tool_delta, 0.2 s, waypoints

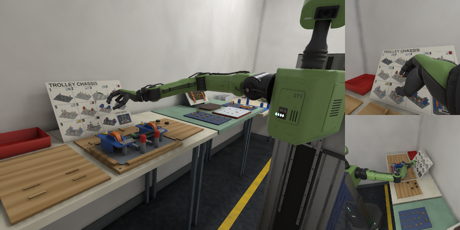R -299 217 952, -69 63 -36, -70 -46 54, 36, tips 15 22 124, 24 72 125, 6 74 125, -10 40 65. Base. Camera 383, 2 26 97, 100 -6 0

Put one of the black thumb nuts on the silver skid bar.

R478516494483498519504t500497501i500502500m500501501r500500501 B500500500
